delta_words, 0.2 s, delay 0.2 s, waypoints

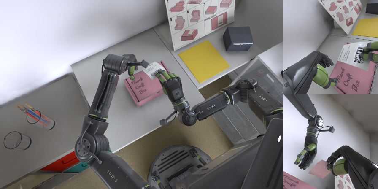R 57 740 399, -47 25 85, -13 -97 21, 0, tips 15 40 124, 24 50 125, 6 53 124, -10 43 56, -22 42 51. L -54 786 437, 15 98 -12, -10 -11 -99, 44, tips 15 -12 124, 21 -69 125, 4 -74 125, -12 -76 122, -28 -102 104. Base. Camera 903, -2 92 38, 100 2 0

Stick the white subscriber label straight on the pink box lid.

R right 0 tipaway 0 open 1t502508497i499494498m500496498r500500500l501500500 L left 1 tipaway 0 close 4t500500500i500505500m500505500r500505500l500498500 B499500500
